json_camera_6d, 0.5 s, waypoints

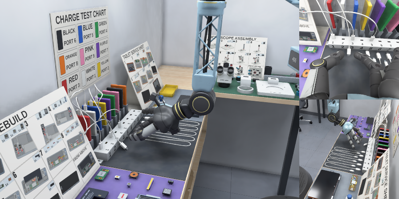R -48 122 1058, -80 43 42, 28 -35 90, 27, tips 0 -26 176, 30 125 157, 0 24 178, -30 125 157. Base. Camera 574, 1 -93 -36
{"arm": {"position": [-0.048, 0.122, 1.058], "rotation": [-0.531, -0.832, -0.158, 0.278, -0.348, 0.896], "gripper": 0.027, "thumb": [0.000, -0.026, 0.176], "index": [0.030, 0.125, 0.157], "middle": [0.000, 0.024, 0.178], "ring": [-0.030, 0.125, 0.157]}, "base": [0.000, 0.000, 0.000]}

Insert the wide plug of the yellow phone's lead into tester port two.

{"arm": {"position": [-0.067, 0.133, 1.068], "rotation": [-0.684, -0.726, -0.066, 0.285, -0.350, 0.892], "gripper": 0.015, "thumb": [0.000, -0.023, 0.175], "index": [0.030, 0.123, 0.158], "middle": [0.000, 0.019, 0.176], "ring": [-0.030, 0.124, 0.158]}, "base": [0.000, 0.000, 0.000]}
